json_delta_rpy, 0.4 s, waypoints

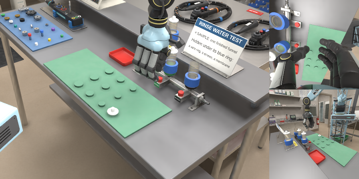R 639 -288 1018, 1 0 -100, -96 28 -1, 31, tips 0 -28 176, 30 26 178, 0 26 178, -30 26 178. Camera -231 -595 1626, 73 32 -60, 42 -91 4

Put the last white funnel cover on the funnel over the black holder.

{"arm": {"position": {"x": -73.2, "y": 71.9, "z": -33.5}, "rotation": {"roll": 0.0, "pitch": 0.5, "yaw": 9.3}, "grip": 0.13, "thumb": {"thumb_x": 0.0, "thumb_y": 5.1, "thumb_z": -1.0}, "index": {"index_x": 0.0, "index_y": -4.4, "index_z": -0.2}, "middle": {"middle_x": 0.0, "middle_y": -4.3, "middle_z": -0.3}, "ring": {"ring_x": 0.0, "ring_y": -4.4, "ring_z": -0.2}}}
